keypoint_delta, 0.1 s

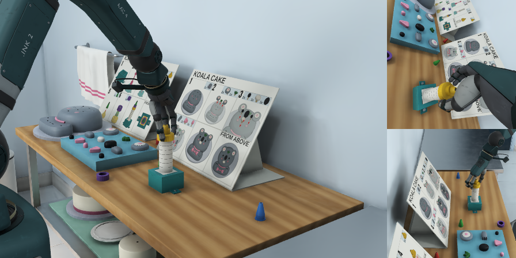R -70 333 1169, 15 99 -9, 22 5 97, 52, tips 15 14 124, 21 80 125, 4 82 125. Base. Camera 1285, 0 27 96, 100 -1 0

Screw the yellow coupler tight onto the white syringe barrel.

R466511484583486531542478526t500501500i500499500m500498500 B500500500
